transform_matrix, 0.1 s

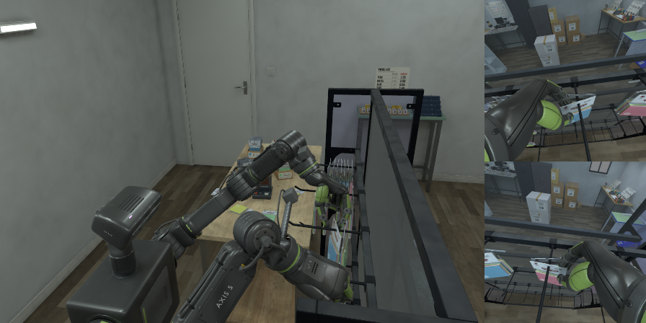R 555 -122 565, 10 46 -88, 96 -26 -3, 13, tips 14 31 124, 24 59 125, 6 60 126, -10 42 58, -22 41 52. L 561 117 564, 6 -46 -89, -97 -22 5, 14, tips 14 -31 124, 24 -60 125, 6 -60 126, -10 -42 57, -22 -41 52. Base. Camera 540 -697 1091, -23 89 -40, 97 23 -4
right matrix: 0.243 0.965 0.100 0.555 0.847 -0.261 0.464 -0.122 0.473 -0.028 -0.880 0.565; gripper: 0.013; thumb: 0.014 0.031 0.124; index: 0.024 0.059 0.125; middle: 0.006 0.060 0.126; ring: -0.010 0.042 0.058; little: -0.022 0.041 0.052
left matrix: 0.218 -0.974 0.062 0.561 -0.860 -0.222 -0.460 0.117 0.462 0.047 -0.886 0.564; gripper: 0.014; thumb: 0.014 -0.031 0.124; index: 0.024 -0.060 0.125; middle: 0.006 -0.060 0.126; ring: -0.010 -0.042 0.057; little: -0.022 -0.041 0.052
base: 0.000 0.000 0.000

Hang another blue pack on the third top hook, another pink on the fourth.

right matrix: 0.242 0.965 0.099 0.551 0.847 -0.260 0.463 -0.132 0.473 -0.028 -0.881 0.577; gripper: 0.019; thumb: 0.015 0.030 0.124; index: 0.024 0.064 0.125; middle: 0.006 0.064 0.126; ring: -0.010 0.041 0.063; little: -0.021 0.039 0.057
left matrix: 0.218 -0.974 0.061 0.556 -0.860 -0.221 -0.459 0.128 0.461 0.047 -0.886 0.576; gripper: 0.020; thumb: 0.015 -0.030 0.124; index: 0.024 -0.065 0.125; middle: 0.006 -0.064 0.126; ring: -0.010 -0.040 0.063; little: -0.021 -0.039 0.057
